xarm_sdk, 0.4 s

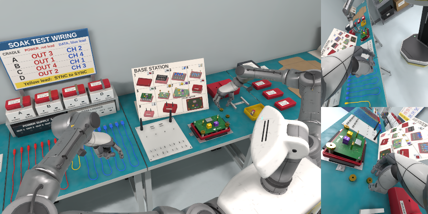R 657 -454 47, 0 0 -100, 52 86 0, 32, tips 15 26 134, 26 75 135, 6 75 135, -11 44 71. L 512 321 231, 0 14 -99, -6 99 14, 0, tips 27 -85 102, 31 -119 131, 6 -44 70, -11 -41 63. Base. Camera -113 455 998, 65 -40 -65, -54 -84 -1
right.set_servo_cartesian([657.1, -454.3, 46.6, -179.8, -0.2, 149.0])
right.set_gripper_position(265)
right.move_thumb(14.6, 26.4, 134.0)
right.move_index(25.8, 74.9, 135.0)
right.move_middle(6.3, 75.0, 135.4)
right.move_ring(-10.6, 43.5, 70.9)
left.set_servo_cartesian([512.0, 320.9, 230.9, 171.7, 0.6, -176.3])
left.set_gripper_position(0)
left.move_thumb(27.2, -85.3, 102.3)
left.move_index(31.2, -118.8, 130.9)
left.move_middle(5.6, -43.6, 70.3)
left.move_ring(-10.6, -41.1, 63.3)
base.move(0.0, 0.0, 0.0)

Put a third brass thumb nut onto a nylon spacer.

right.set_servo_cartesian([660.5, -451.4, 32.0, -179.9, -0.2, 149.0])
right.set_gripper_position(260)
right.move_thumb(14.4, 26.5, 134.0)
right.move_ring(-10.6, 43.7, 70.6)
left.set_servo_cartesian([511.9, 320.9, 231.0, 171.8, 0.6, -176.3])
left.move_thumb(27.3, -85.5, 102.6)
left.move_index(31.2, -119.0, 130.9)
left.move_middle(6.3, -43.3, 69.6)
left.move_ring(-10.5, -40.2, 64.1)
